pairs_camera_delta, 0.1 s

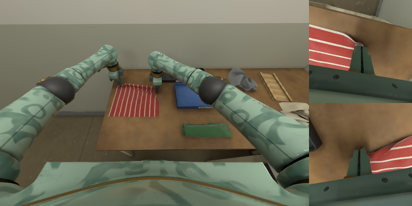R 18 -93 668, 2 53 85, 0 85 -53, 2. L -234 -134 693, 0 54 84, 0 -84 54, 2. Base. Head 0 58. Camera 545, 0 -53 -85

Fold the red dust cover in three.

R: position x=+1 y=-1 z=+0 rotation rx=-0.1 ry=+0.2 rz=-0.2 grip=-2 | L: position x=-1 y=+0 z=+0 rotation rx=+0.0 ry=-0.1 rz=+0.1 grip=-1 | base forward=+0 left=+0 turn_left=+0.0 | head pan=+0.1 tilt=+0.0
